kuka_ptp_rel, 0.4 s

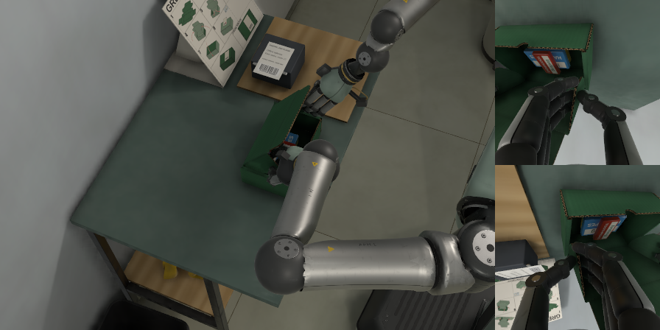R joints 102 46 -112 121 -44 -26 53, 578 -103 930, 55 31 -78, -30 94 17, 0, tips 0 -10 144, 23 1 145, 0 6 147, -23 6 147. L joints 104 39 -112 125 -55 -34 77, 559 99 931, 59 -20 -78, 9 98 -18, 0, tips 0 7 145, 23 -7 146, 0 -9 146, -23 -9 147. Torso joints 696. Base. Camera 140 826 2371, 29 -42 -86, -87 -49 -5

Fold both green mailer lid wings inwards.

R: PTP_REL {A1 0.37, A2 -0.44, A3 0.30, A4 -0.40, A5 -1.04, A6 0.87, A7 0.27}
R: GRIP(1.5)
R: SET_thumb({thumb_x 0.0, thumb_y -5.4, thumb_z 1.0})
R: SET_index({index_x 0.0, index_y 2.2, index_z 0.1})
R: SET_middle({middle_x 0.0, middle_y 6.3, middle_z 1.7})
R: SET_ring({ring_x 0.0, ring_y 7.2, ring_z 2.6})
L: PTP_REL {A1 0.48, A2 -0.40, A3 0.27, A4 -0.28, A5 -1.13, A6 1.13, A7 0.28}
L: GRIP(0.8)
L: SET_thumb({thumb_x 0.0, thumb_y 5.0, thumb_z 2.0})
L: SET_index({index_x 0.0, index_y -4.2, index_z 0.6})
L: SET_middle({middle_x 0.0, middle_y -6.2, middle_z 2.0})
L: SET_ring({ring_x 0.0, ring_y -7.8, ring_z 2.7})
